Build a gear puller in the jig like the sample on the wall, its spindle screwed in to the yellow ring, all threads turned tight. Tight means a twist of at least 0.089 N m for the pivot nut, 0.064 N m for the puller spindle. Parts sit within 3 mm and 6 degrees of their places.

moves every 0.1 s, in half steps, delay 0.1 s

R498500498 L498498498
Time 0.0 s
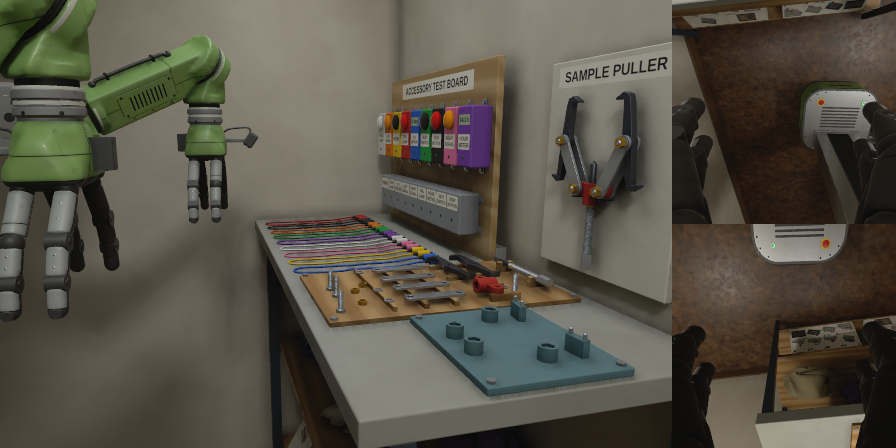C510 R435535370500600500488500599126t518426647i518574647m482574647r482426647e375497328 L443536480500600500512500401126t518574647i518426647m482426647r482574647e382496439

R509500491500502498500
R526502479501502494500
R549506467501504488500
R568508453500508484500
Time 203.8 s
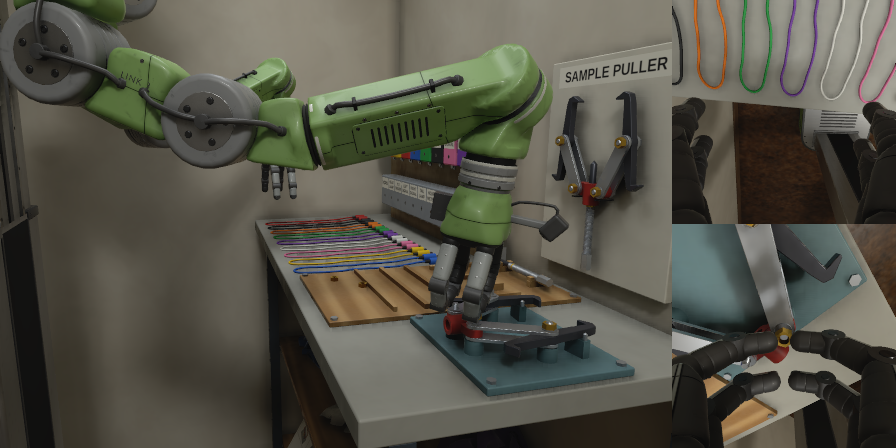C510 R536553392487599507448500414008t518488630i518513631m482509630r482490629e467500393 L467536551500600500530500405126t518574647i518426647m482426647r482574647e414497499

R511500509500618498500m500498499
R513500507500622500500m500498499r500502499
R514500503500622500500t500504498i500493497m500498499r500502499
R514500501500622500500t500505497i500492496m500497498r500503498
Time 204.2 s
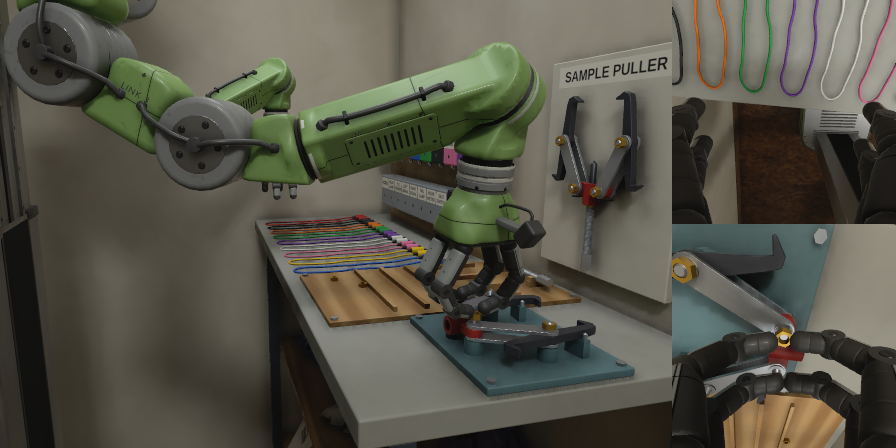C510 R539553394497599514402500480008t518488630i518513631m482507628r482492628e465506392 L467536551500600500530500405126t518574647i518426647m482426647r482574647e414497499

R514500497500622500500t500507497i500490495m500496498r500504498
R513500493500622500500m500496498r500504498
R511500489500624500500t500506497i500491496m500497499r500503499
R509500487500624500500i500492496m500498500r500502500
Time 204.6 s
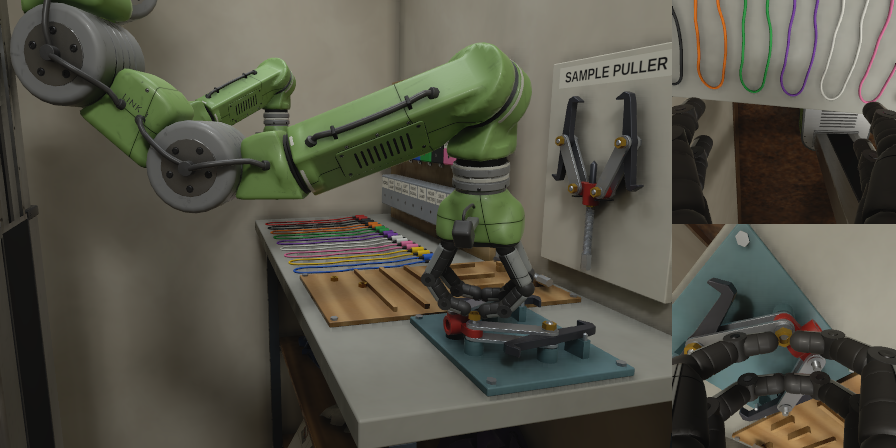C510 R543553393509599511421500562008t518489631i518513631m482506628r482493628e462512393 L467536551500600500530500405126t518574647i518426647m482426647r482574647e414497499

R505500485500622500500t500504498i500493497m500499500r500501500
R503502486500622500500i500494497m500501500r500500501
R498502484500622500500t500503499i500496498m500501501r500499501
R496502482500624500500t500502499m500502501r500498501
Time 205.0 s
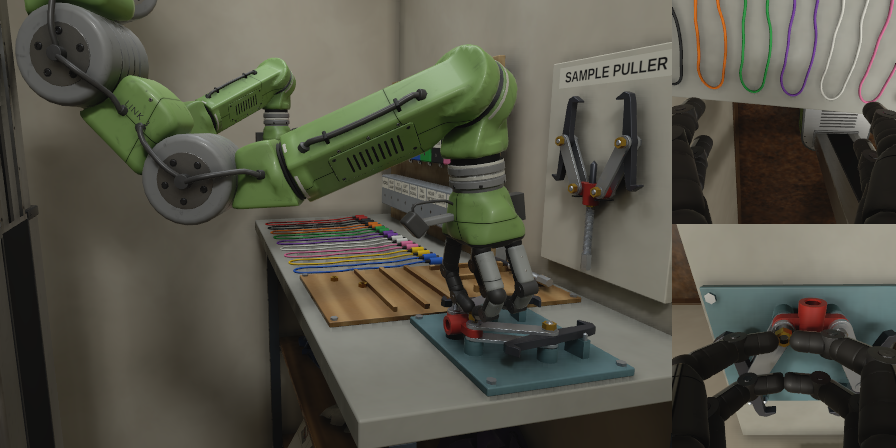C510 R544553390514599500497500600007t518489631i518512631m482507629r482493629e461514394 L467536551500600500530500405126t518574647i518426647m482426647r482574647e414497499

R492502485500624500500i500497498
R489502487500622500500i500497499
R487502489500622500500
R485500491500622500500t500503499i500495498m500499499r500501499
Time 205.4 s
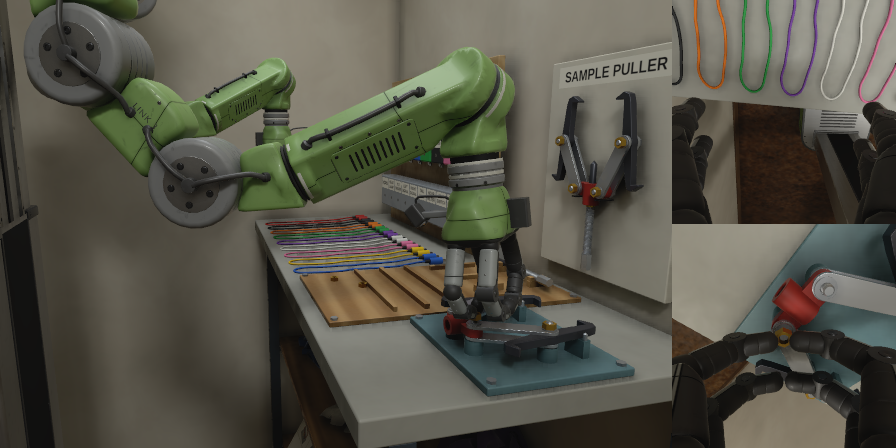C510 R543553387510599489574500567008t518489630i518512631m482508630r482491630e463514395 L467536551500600500530500405126t518574647i518426647m482426647r482574647e414497499

R481502494498624500500m500498499r500502499
R482502498498624500500
R482502502500622500500t500504498
R482502504500622500500
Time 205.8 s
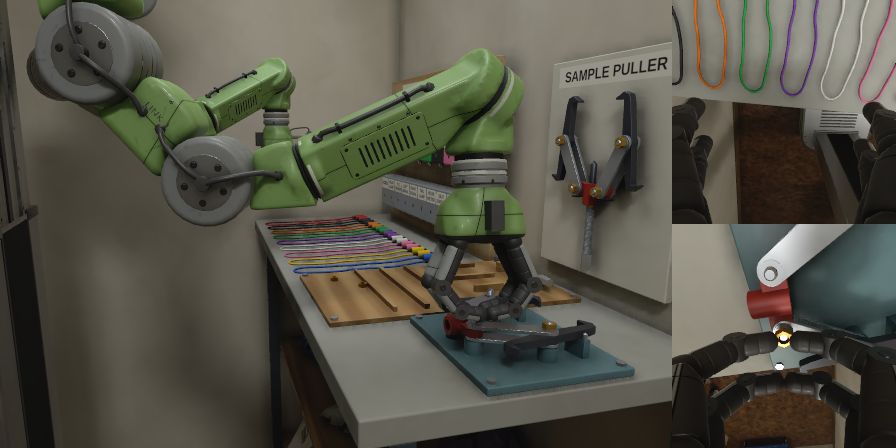C510 R539553385498599485599500487007t518489630i518512631m482507629r482492629e467514395 L467536551500600500530500405126t518574647i518426647m482426647r482574647e414497499

R483502508500622502500
R487500509500614502500
R491500507500574500500
R494500503500532500500
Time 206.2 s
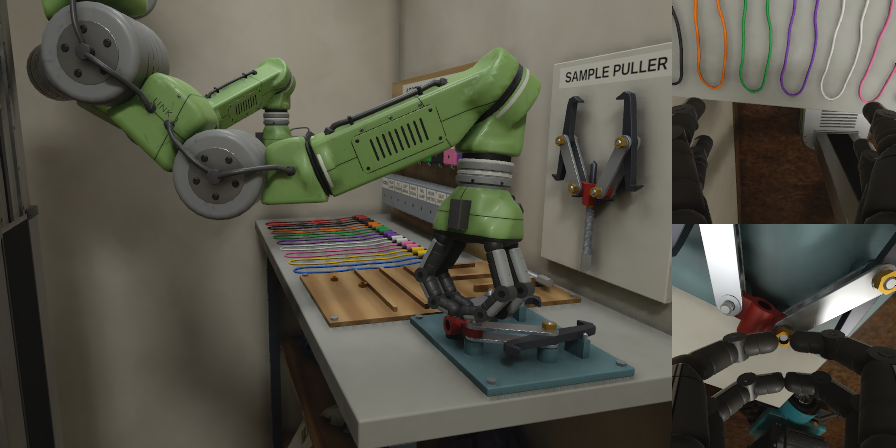C510 R536553387488599491558500419007t518489630i518512631m482507629r482492629e469511394 L467536551500600500530500405126t518574647i518426647m482426647r482574647e414497499

Rt500503499
Rm500501500r500499500
R498500500500498500500t500502499i500497499m500501500
R498500498500496500500t500501500i500499500m500499500r500501500
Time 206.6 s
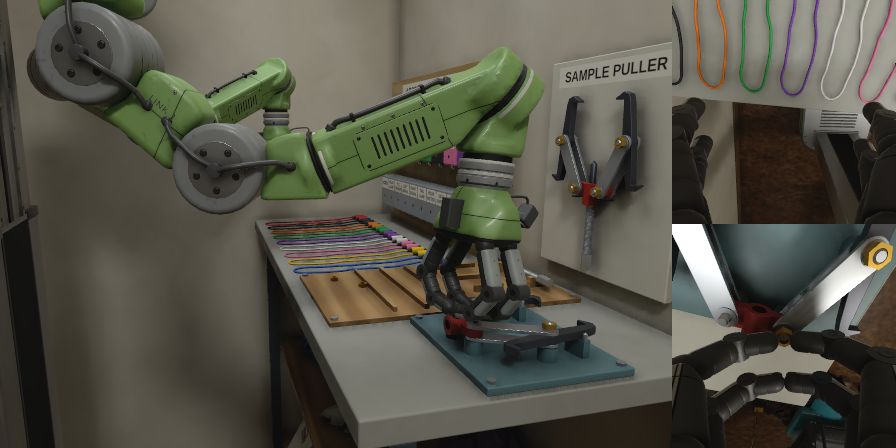C510 R536553388488599492553500415007t518489631i518512631m482508629r482492629e469511394 L467536551500600500530500405126t518574647i518426647m482426647r482574647e414497499

R500500498500486500500t500499500i500501500m500499500r500501500
R503500494500446500500t500498500m500501500r500499500
R507500491500404500500t500497500i500503500m500503500r500497500
R511500491500382500500t500497500i500503500m500504500r500496500
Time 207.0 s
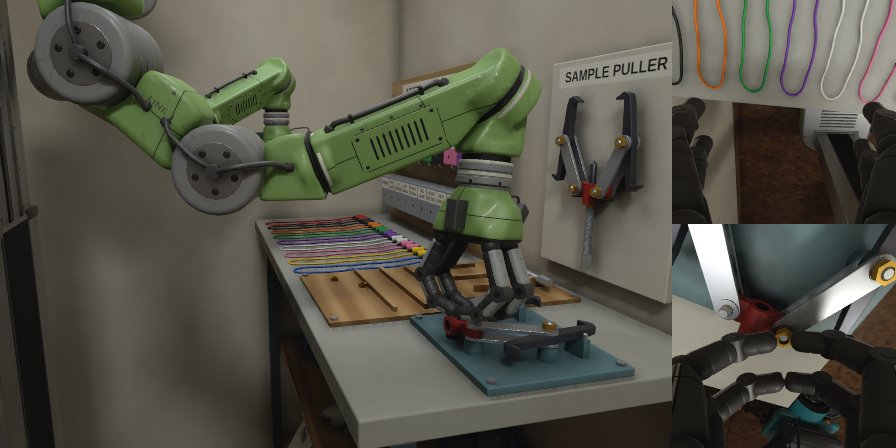C510 R537554386491599488579500439011t518487631i518514631m482508629r482491629e468511395 L467536551500600500530500405126t518574647i518426647m482426647r482574647e414497499

R513500493500376500500i500503500
R516498496500376500500m500504500r500497500
R514498501500376500500i500499500m500504501r500497501
R515498505500378500500i500499500r500497501
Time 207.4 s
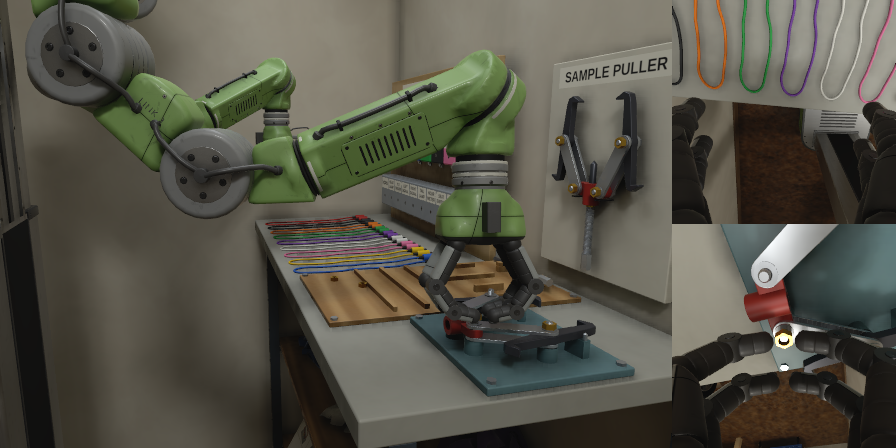C510 R541554386503599486597500522015t518485630i518516631m482513629r482487629e464512395 L467536551500600500530500405126t518574647i518426647m482426647r482574647e414497499

R513500507500378500500m500502501r500498501
R511498511500378500500
R509498513500376500500r500499501
R505498514502376500500
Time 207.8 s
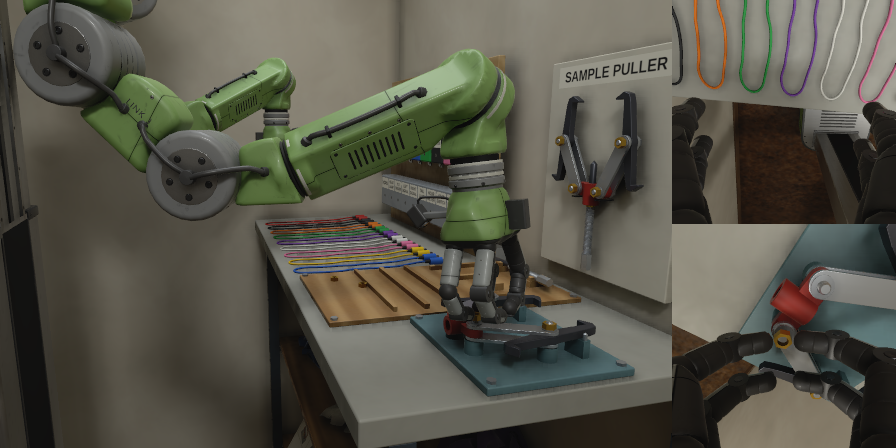C510 R544554388513599493545501589014t518485630i518515631m482515630r482485630e461512394 L467536551500600500530500405126t518574647i518426647m482426647r482574647e414497499

R501500514502376500500
R498498516500378498500
R494500517500378498500
R489498515500376500500
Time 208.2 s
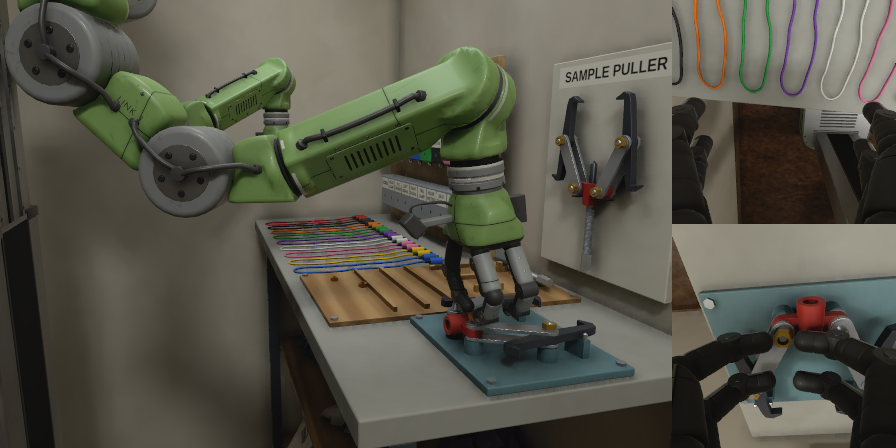C510 R544554392514599506461500592014t518485630i518515631m482515630r482485631e461511393 L467536551500600500530500405126t518574647i518426647m482426647r482574647e414497499

R487498513500376500500
R485498510500376500500
R482500506500376500500
R482500502500376500500
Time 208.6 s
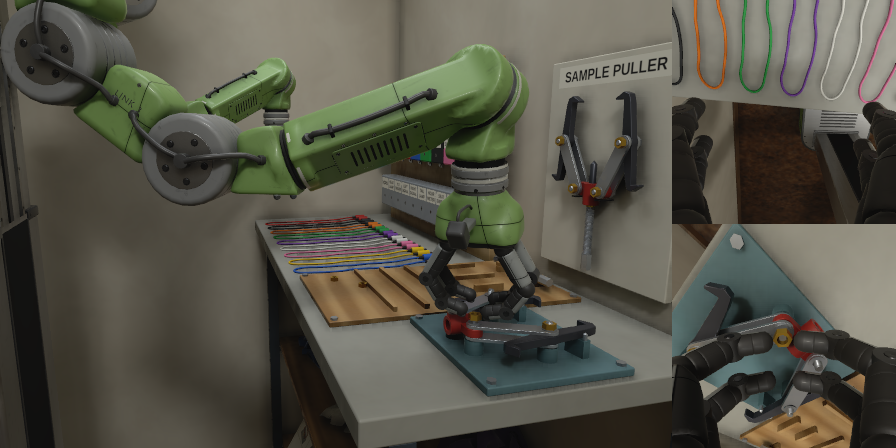C510 R541554394504599514404500528014t518485630i518515631m482515630r482485631e463507392 L467536551500600500530500405126t518574647i518426647m482426647r482574647e414497499

R482498500500376500500
R482498496500376500500
R483498494500376500500
R485498489502376500500
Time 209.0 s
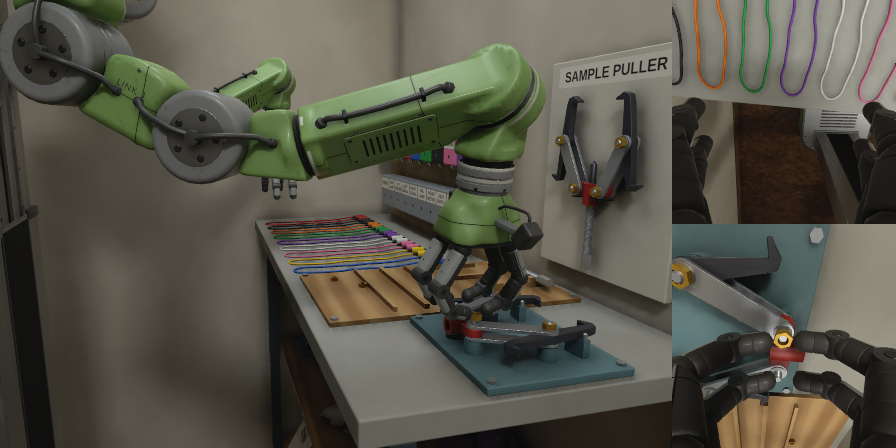C510 R537554393492599512417500444014t518485630i518515631m482515630r482485631e466501392 L467536551500600500530500405126t518574647i518426647m482426647r482574647e414497499

R487498489502386500500
R491500491500426500500
R496500496
R498498500500494500500
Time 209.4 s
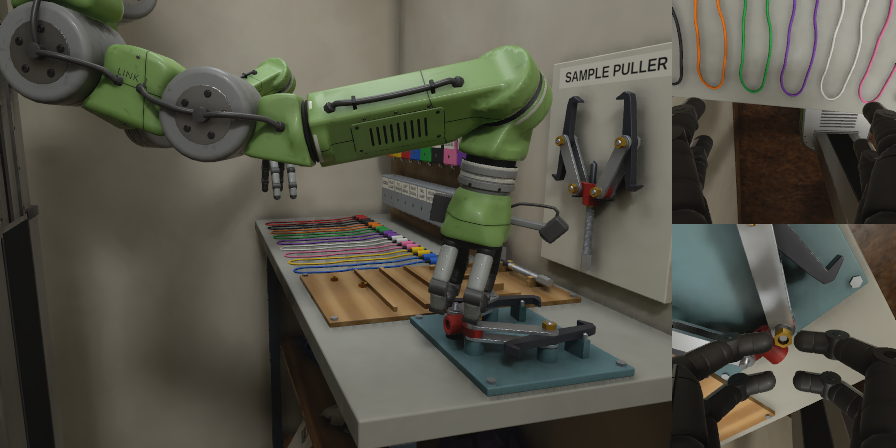C510 R536554392486599506459500409014t518485630i518515631m482515630r482485631e467497393 L467536551500600500530500405126t518574647i518426647m482426647r482574647e414497499

hold
hold
R498500498500502500500t500503500i500497500m500498501r500503500
R498500500500506500500t500502499i500497498m500498499r500503498
R500498500500514500500t500508496i500488494m500488494r500512494
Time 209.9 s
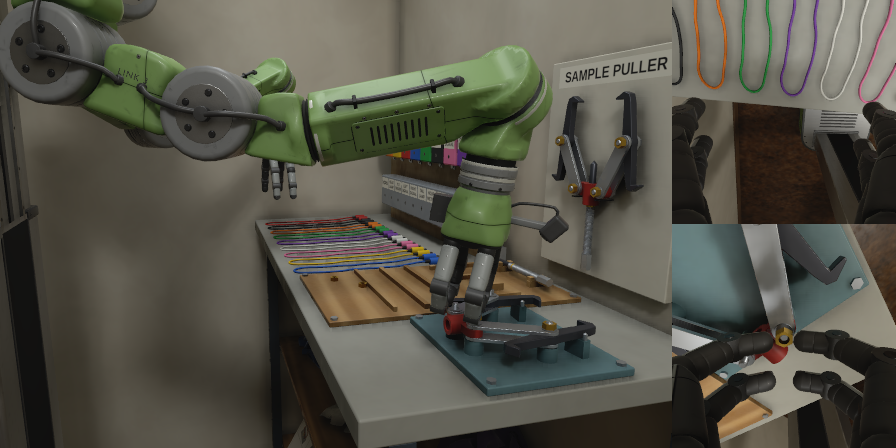C510 R536554392486599506458500409012t518486630i518514631m482514631r482486631e467497393 L467536551500600500530500405126t518574647i518426647m482426647r482574647e414497499

R500498502500526498500t500503500i500497500m500497500r500503500
R505498506500562498500t500501500i500496499m500498500r500502500
R507500509500600500500t500502499i500495498m500500501r500501500
R511500509500622502500t500505497i500492496m500496498r500504498
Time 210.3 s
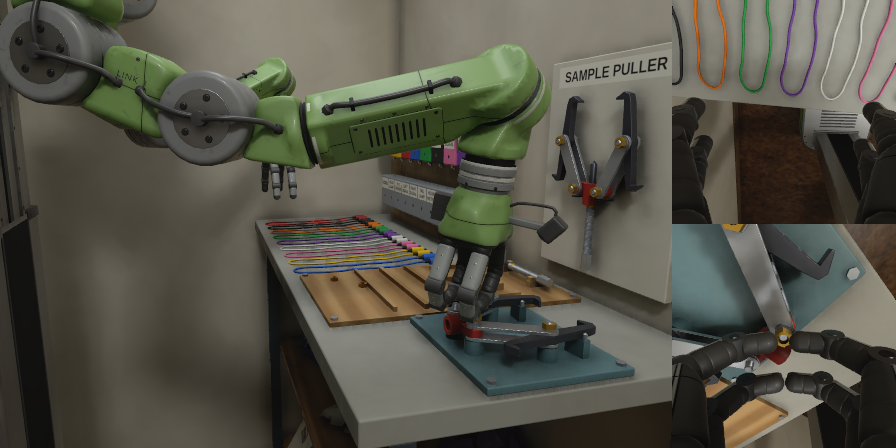C510 R537553393490599510432500427008t518488630i518512630m482509629r482492629e466500392 L467536551500600500530500405126t518574647i518426647m482426647r482574647e414497499

R515500507500624500500m500495498r500505498
R516500502500626500500t500506497i500490495m500495497r500505498
R514500501500626500500t500507497i500489495m500495498r500505498
R514502497500626500500i500489494m500494497
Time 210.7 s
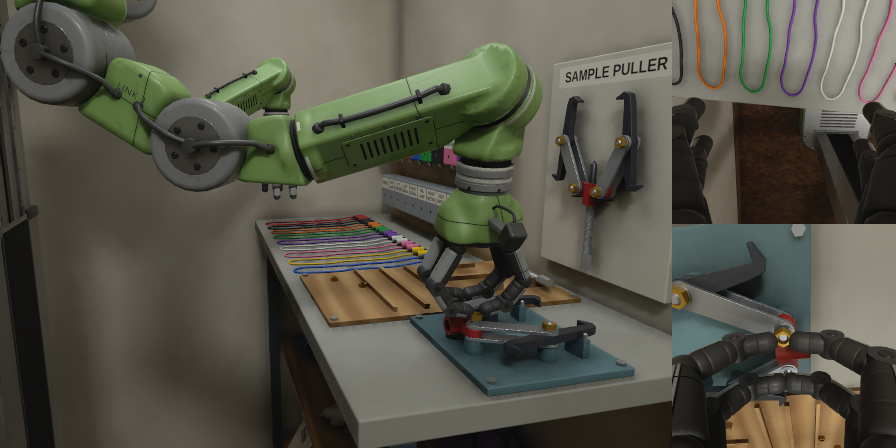C510 R540553394501599515400500506007t518488630i518512630m482507628r482494628e464507392 L467536551500600500530500405126t518574647i518426647m482426647r482574647e414497499

R513502493500626500500t500506497i500490495m500495498r500504498
R511502489500626500500t500505498i500492496m500497499r500502499
R509502485500626500500t500504498i500493497m500499500r500501500
R504502483500626500500t500503499i500494498m500501500r500500501
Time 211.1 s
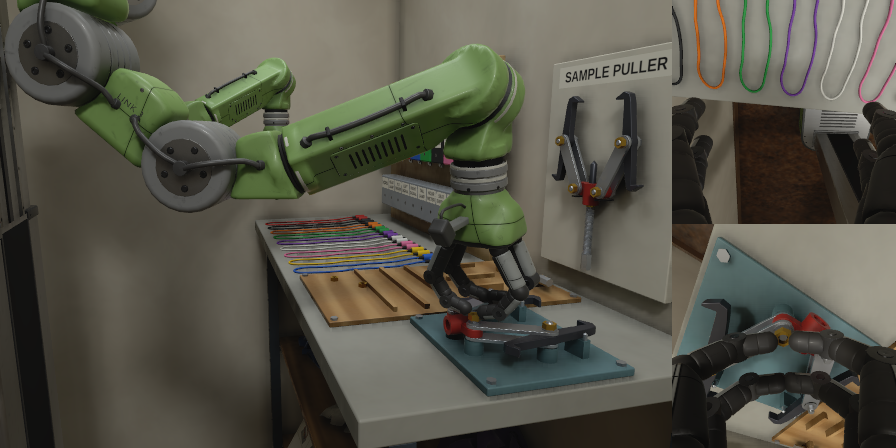C510 R543553392512599508442500582007t518488630i518512631m482507629r482494628e461511393 L467536551500600500530500405126t518574647i518426647m482426647r482574647e414497499

R502502484500626500500i500495498r500499501
R498502482500626500500t500502499i500496498m500501500r500499500
R494502482500626500500r500498500
R490502483500626500500i500497498
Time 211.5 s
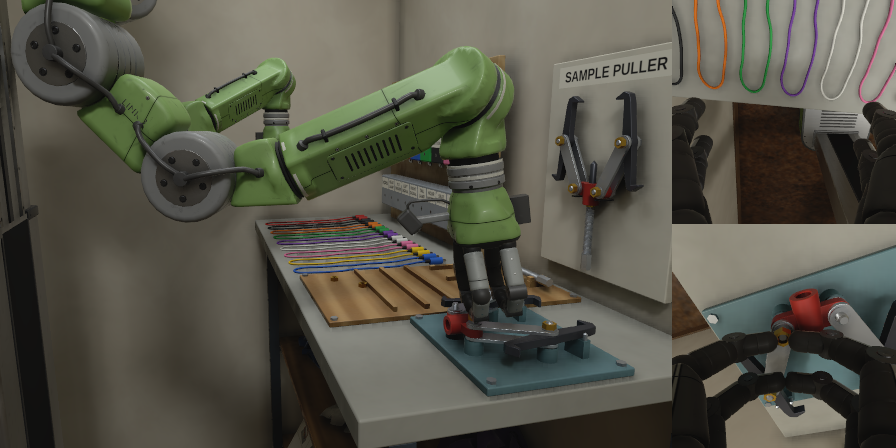C510 R544553389514599496527500596007t518488630i518512631m482508629r482493629e461513394 L467536551500600500530500405126t518574647i518426647m482426647r482574647e414497499

R486502485500626500500i500496498
R483502490500626500500t500503499i500495498m500499500r500501500
R481502492500626500500i500494497m500498499r500503499
R482502496500626500500t500504499i500493497
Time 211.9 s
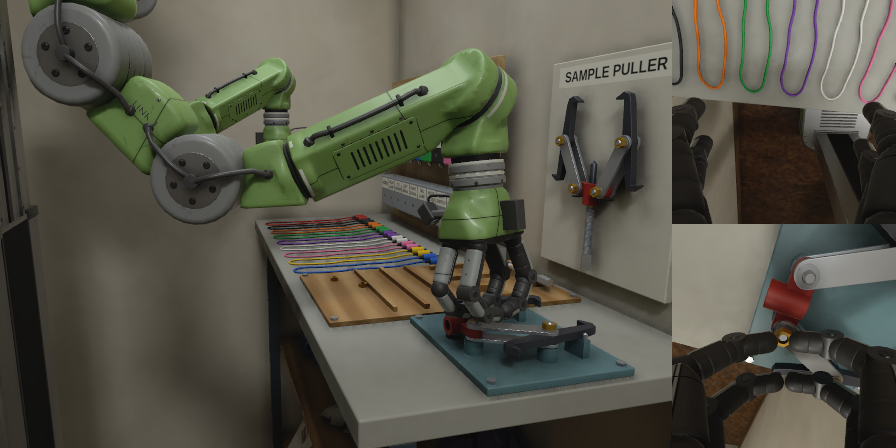C510 R541554386506599487592500539007t518488630i518512630m482508629r482492629e464513395 L467536551500600500530500405126t518574647i518426647m482426647r482574647e414497499

R480502500500626502500
R480502504500626502500i500494497
R483502508498624502500t500503499r500501500
R485502510498624502500i500495497m500500501r500499500
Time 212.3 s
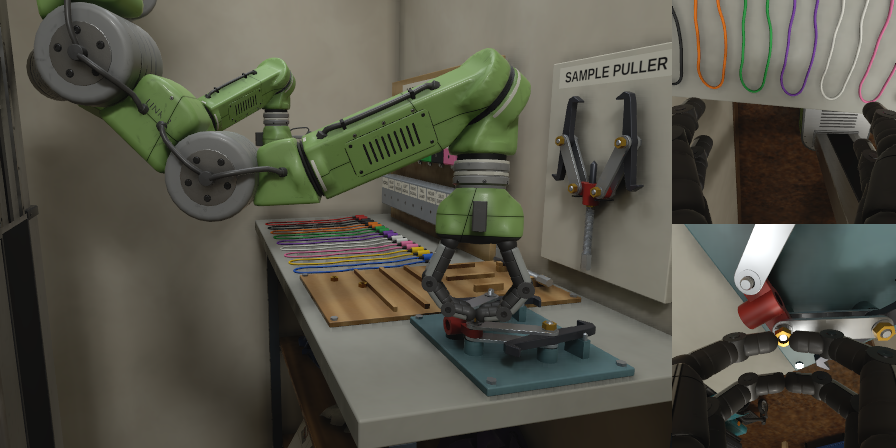C510 R538554386493599487588500453007t518488631i518512631m482507629r482493629e468512395 L467536551500600500530500405126t518574647i518426647m482426647r482574647e414497499

R487502511500618500500t500502499
R491502509500578500500i500496498m500501500r500499500
hold
hold
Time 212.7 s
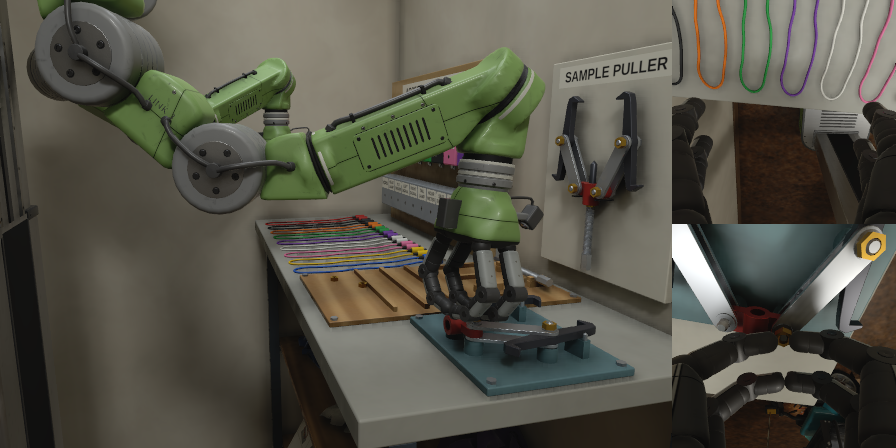C510 R536554388487599494540500408007t518488630i518512631m482508629r482492629e469510394 L467536551500600500530500405126t518574647i518426647m482426647r482574647e414497499

Ri500495498m500499500r500501500
Ri500496498
Rt500501500i500499500m500499500r500501500
R498502498500488502500t500499500i500501500m500501500r500499500
R501502494500446502500t500498500m500502500r500498500
R507502489500400500500t500497500i500502500m500503500r500497500
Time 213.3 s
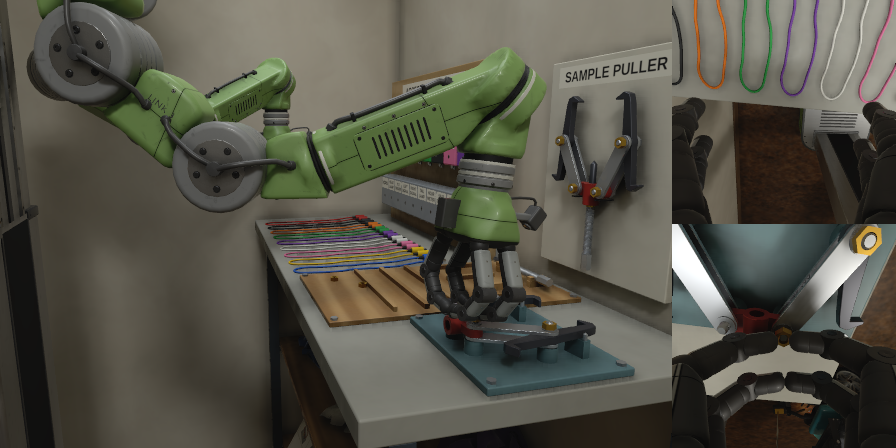C510 R536554388487599493545500411008t518488630i518512630m482508629r482492629e469510394 L467536551500600500530500405126t518574647i518426647m482426647r482574647e414497499

R511500489500378500500t500497500i500503500m500504500r500496500
R513498491500374500500i500503500
R514498495500374500500m500503500r500497500
R514498499500374500500i500501500m500503501r500497501
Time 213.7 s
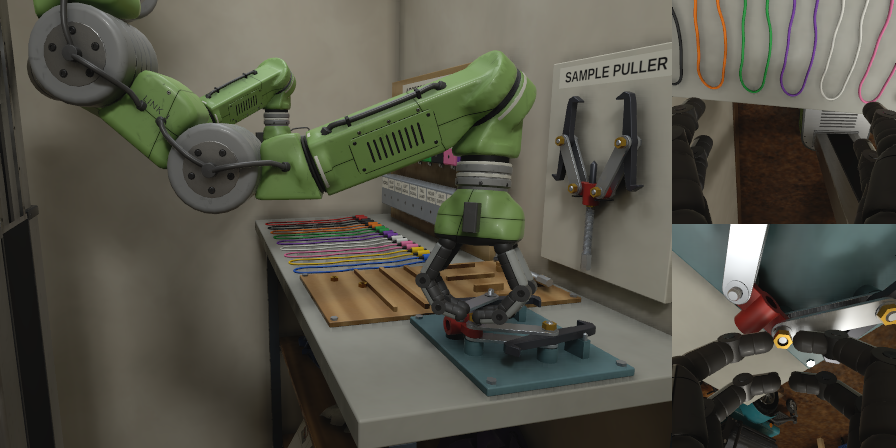C510 R539554386496599486597500475015t518485630i518515631m482512629r482488629e466511395 L467536551500600500530500405126t518574647i518426647m482426647r482574647e414497499

R514498503500374500500i500499500r500497501
R515498505500374500500i500499500m500502501
R513500507502376500500
R511498511502376500500
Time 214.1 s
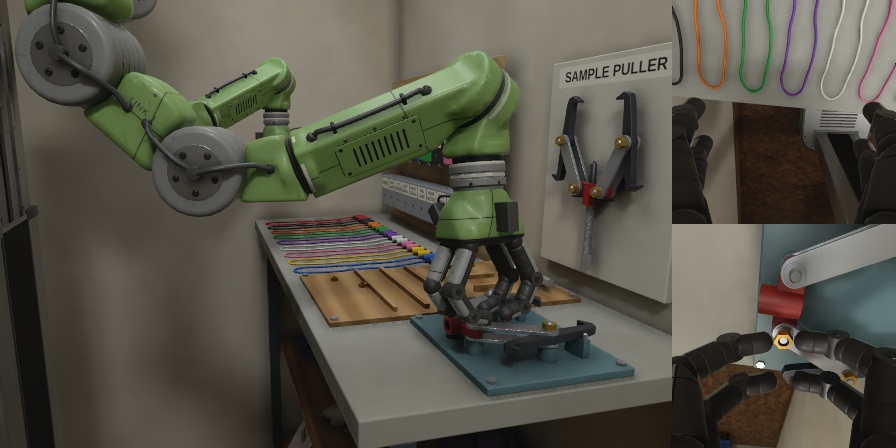C510 R542554386509599488580500560015t518484630i518515630m482515630r482486630e462512395 L467536551500600500530500405126t518574647i518426647m482426647r482574647e414497499

R507498513500374500500
R504498516500374498500
R498500516500374498500
R496500517500374500500
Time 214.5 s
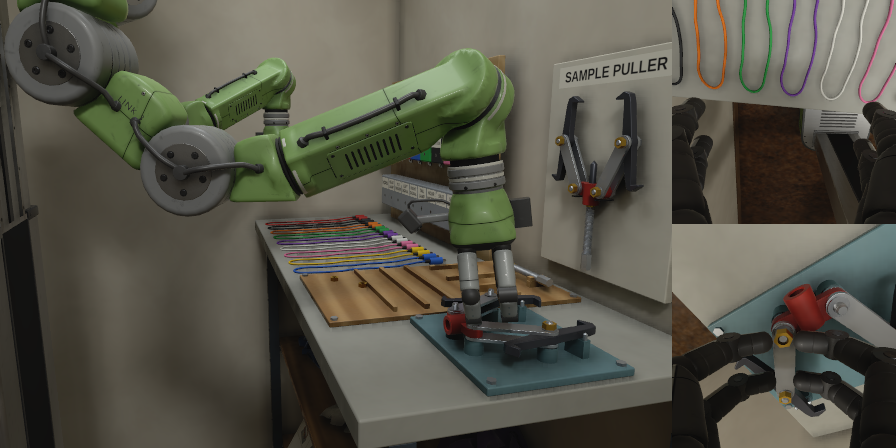C510 R544554390515599499503500600014t518484630i518515630m482515630r482485630e460511394 L467536551500600500530500405126t518574647i518426647m482426647r482574647e414497499

R491498515500374500500
R489498513502376500500
R485500512500376500500
R485500508500374500500
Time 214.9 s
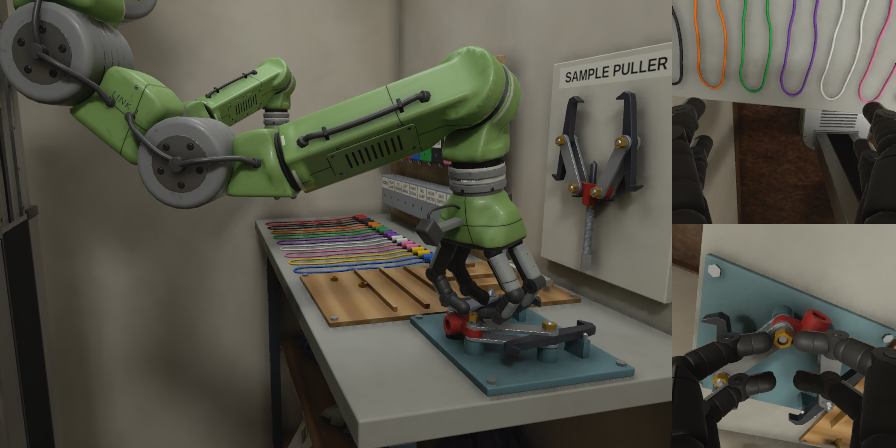C510 R543554393510599511424500565014t518484630i518515630m482515630r482485630e462508393 L467536551500600500530500405126t518574647i518426647m482426647r482574647e414497499

R482498506500374500500
R482498502500374500500
R480498498500374500500
R481498494500374500500
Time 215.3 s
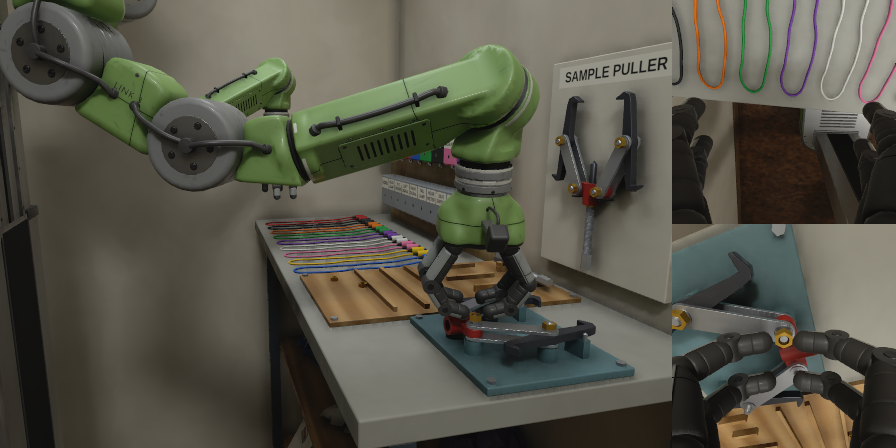C510 R539554394497599514402500482014t518484630i518515630m482515630r482485630e465502392 L467536551500600500530500405126t518574647i518426647m482426647r482574647e414497499

R483498490502374500500
R487498487502374500500
R488500485500374500500
R492500485500372498500
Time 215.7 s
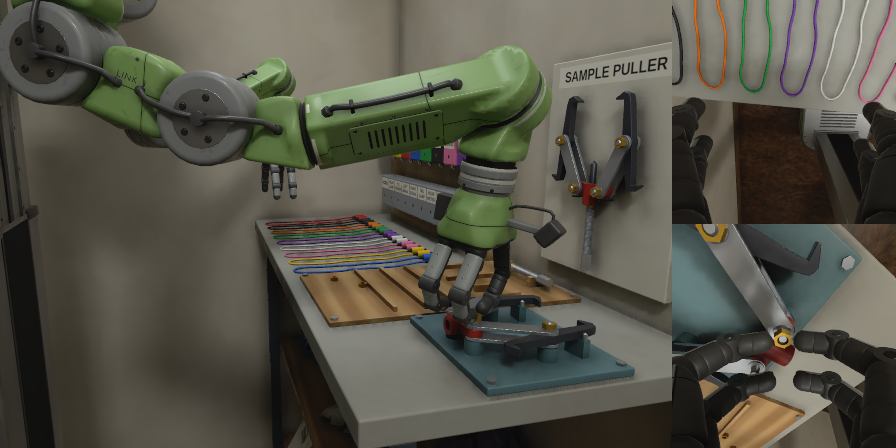C510 R536554392487599507453500412014t518484630i518515630m482515630r482485630e467495393 L467536551500600500530500405126t518574647i518426647m482426647r482574647e414497499

R496498482500372500500
R500498484500382500500
R499498490500424500500
hold
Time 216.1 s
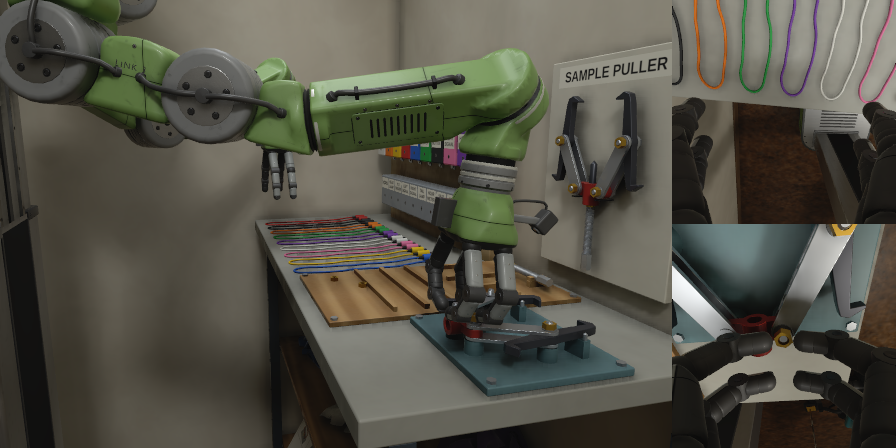C510 R536554388486599495535500406014t518484630i518515630m482515630r482485630e467491394 L467536551500600500530500405126t518574647i518426647m482426647r482574647e414497499

hold
R500498498500500500500
hold
hold
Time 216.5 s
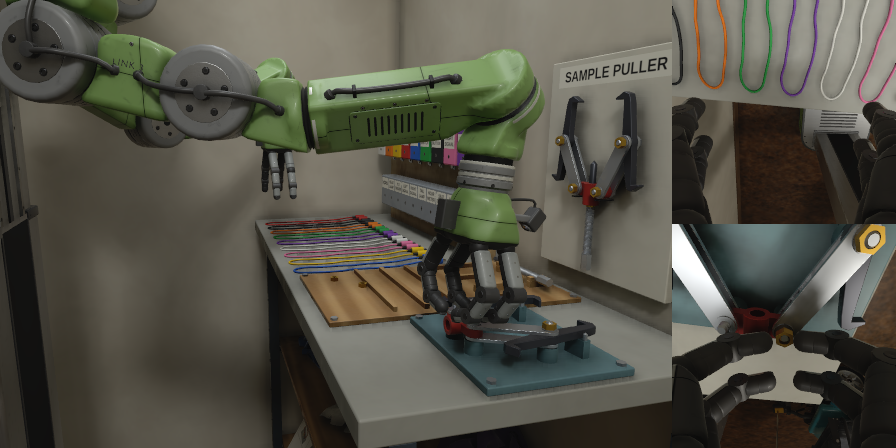C510 R536554388486599494540500409014t518484630i518515630m482515630r482485630e467491394 L467536551500600500530500405126t518574647i518426647m482426647r482574647e414497499

R498500500500504500500t500503500i500497500m500498500r500502500
R498500500500506500500t500505500i500495500m500495500r500504500
R496498502500512500500t500501500i500499500m500499500r500500501
R496498504500524498500t500503498i500495497m500495497r500504498
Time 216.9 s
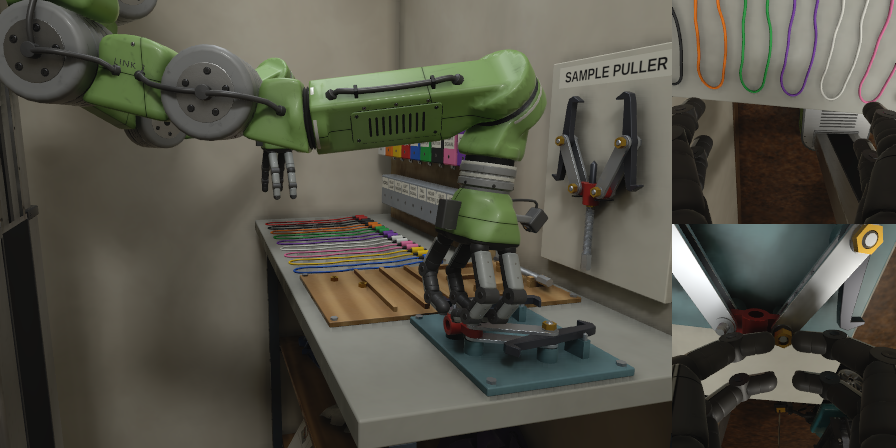C510 R536554388486599494538500407009t518487631i518513631m482512630r482488630e467491394 L467536551500600500530500405126t518574647i518426647m482426647r482574647e414497499

R497500508500562498500
R497500512500600500500t500503499r500504498
R500500516500620500500t500503499i500494498m500497500r500503499
R504500516500622500500t500504499i500493497m500497500r500503499
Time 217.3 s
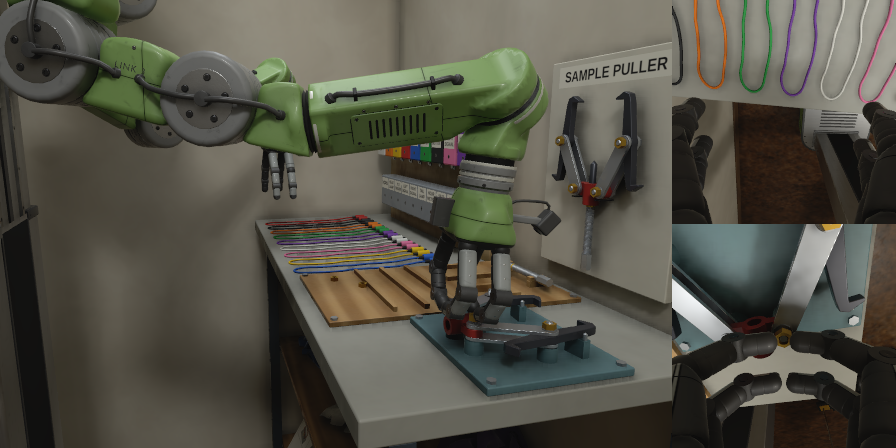C510 R535554390485599502487500401008t518488630i518512630m482509628r482491628e467495393 L467536551500600500530500405126t518574647i518426647m482426647r482574647e414497499

R505500514500624500500t500505498i500492496m500497499r500504498
R509500511500624500500t500506497i500490495m500496498r500504498
R511500509500624500500m500496498r500505498
R513500507502624500500t500507497i500489494m500495498
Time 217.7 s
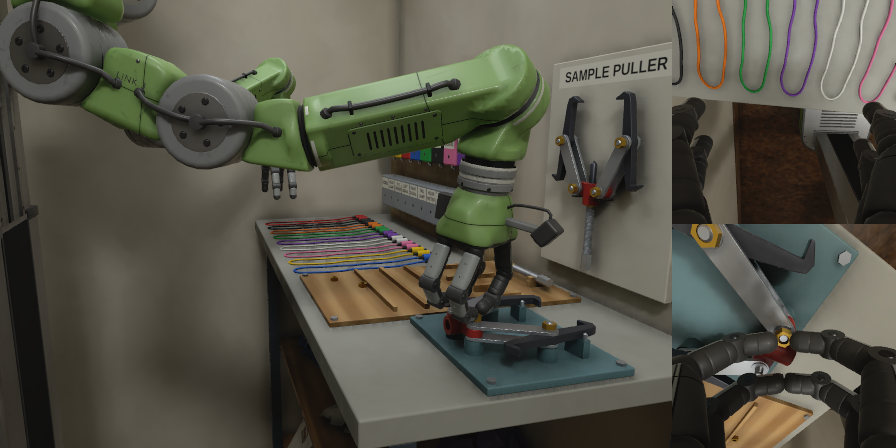C510 R537554394492599512415500447008t518488630i518512630m482506628r482493627e466501392 L467536551500600500530500405126t518574647i518426647m482426647r482574647e414497499

R514502503502624500500i500488494r500505498
R514502499500624500500t500506497i500490495m500496499r500503499
R514502495500626500500t500505498i500491496m500498499r500502499
R513502493500624500500t500504498i500493497m500499500r500501500
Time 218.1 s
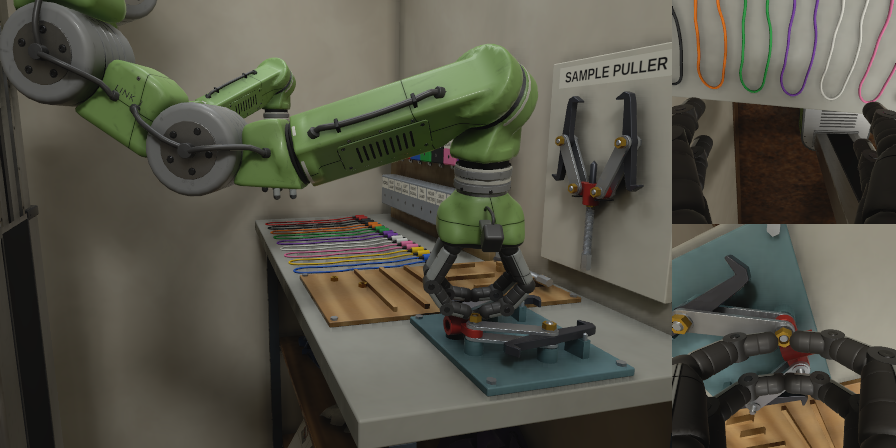C510 R541554394505599514405500531007t518488630i518512631m482506628r482494628e462508393 L467536551500600500530500405126t518574647i518426647m482426647r482574647e414497499

R511502489500624500500i500494497m500501500r500499500
R509502487500624500500t500503498i500495497m500501500
R505502485500626500500t500502499i500496498m500502500r500499500
R502502484500624500500
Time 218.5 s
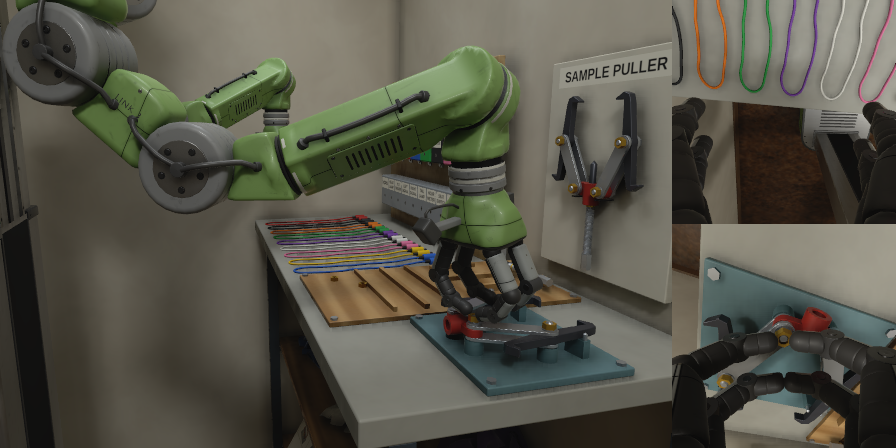C510 R544554391514599505464500593007t518488630i518512631m482507629r482492628e461511394 L467536551500600500530500405126t518574647i518426647m482426647r482574647e414497499

R498502482500624500500t500503499i500495498m500499500r500501500
R494502482500624500500t500504498i500493497m500498499r500502499
R490502485500624500500t500505498m500497499
R487502487500624500500
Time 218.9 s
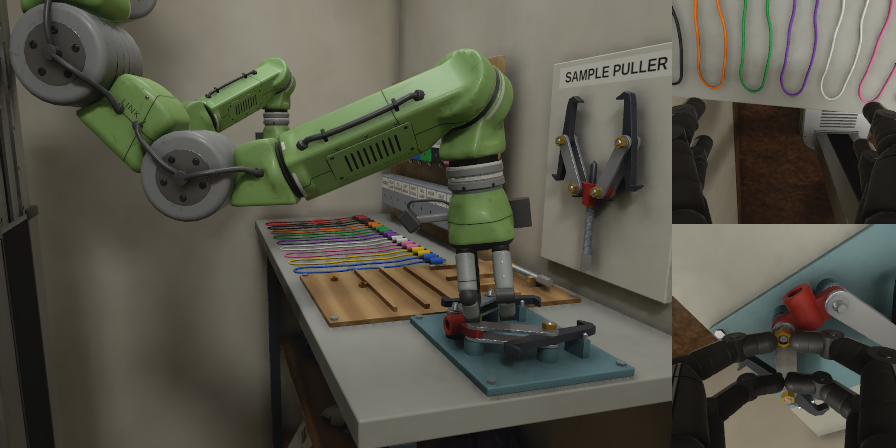C510 R544554388513599493549500587007t518488630i518512631m482507628r482493628e462513394 L467536551500600500530500405126t518574647i518426647m482426647r482574647e414497499

R485502489500626500500t500504498m500499499
R483502492498624500500r500501500
R482502496498624502500i500494497
R482502500500624502500
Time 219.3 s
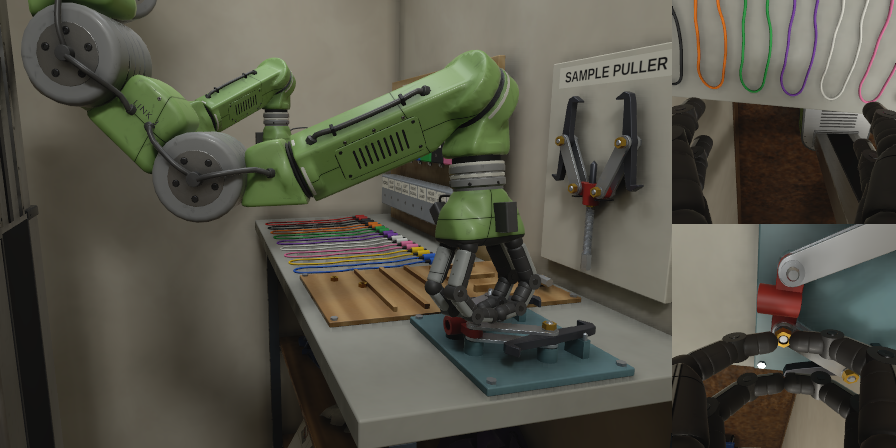C510 R540554385503599485598500518007t518488630i518512631m482507628r482493628e465513395 L467536551500600500530500405126t518574647i518426647m482426647r482574647e414497499

R482502504500624500500m500500501
R482502506498624500500r500500499
R483500510498626502500
R487500511500616502500m500500499r500499500
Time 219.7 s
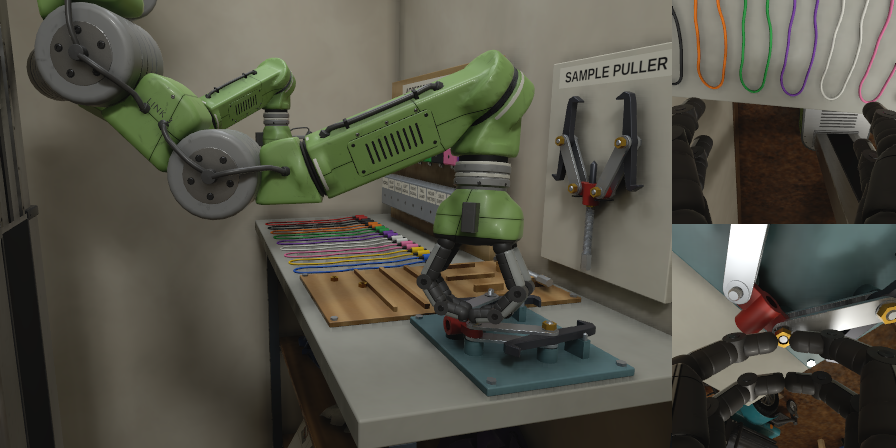C510 R537554386491599489576500435007t518488630i518512631m482507629r482493628e469512395 L467536551500600500530500405126t518574647i518426647m482426647r482574647e414497499

R493502509500574500500t500503499r500500501
R494500503500530500500
Rm500499500r500501500
Rt500504498
